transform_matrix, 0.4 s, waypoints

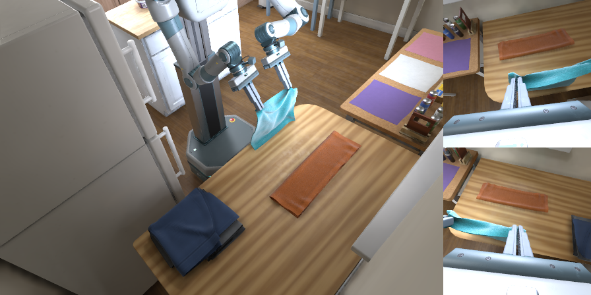R 559 -177 1045, 56 4 -83, 6 -100 0, 5. L 552 28 1024, 56 -3 -83, -6 -100 0, 5. Base. Camera 1173 -855 1882, -53 38 -76, 69 71 -12
right matrix: 0.827 0.059 0.560 0.559 0.047 -0.998 0.036 -0.177 0.561 -0.004 -0.828 1.045; gripper: 0.005
left matrix: 0.825 -0.063 0.561 0.552 -0.054 -0.998 -0.033 0.028 0.562 -0.003 -0.827 1.024; gripper: 0.005
base: 0.000 0.000 0.000

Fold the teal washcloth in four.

right matrix: 0.823 0.069 0.564 0.606 0.055 -0.998 0.042 -0.176 0.565 -0.003 -0.825 1.011; gripper: 0.007
left matrix: 0.820 -0.076 0.568 0.600 -0.060 -0.997 -0.047 0.029 0.570 0.005 -0.822 0.992; gripper: 0.007
base: 0.001 0.000 0.000
